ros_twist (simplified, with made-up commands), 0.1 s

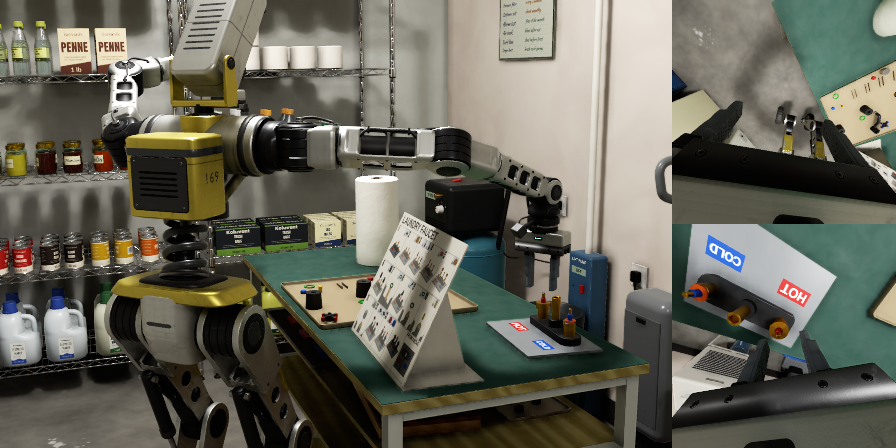R 379 -645 104, 0 0 -100, 22 98 0, 43. L 511 264 410, 0 0 -100, 2 -100 0, 110. Base. Camera -1357 -988 581, 88 43 -19, 44 -90 -2

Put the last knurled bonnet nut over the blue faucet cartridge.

right_twist: {linear: {x: 0.089, y: 0.143, z: 0.083}, angular: {x: 0.04, y: -0.02, z: 1.07}}
right_gripper: {position: 0.043}
left_twist: {linear: {x: 0.000, y: 0.000, z: 0.000}, angular: {x: 0.00, y: 0.00, z: 0.00}}
left_gripper: {position: 0.110}
cmd_vel: {linear: {x: 0.000, y: 0.000}, angular: {z: 0.00}}
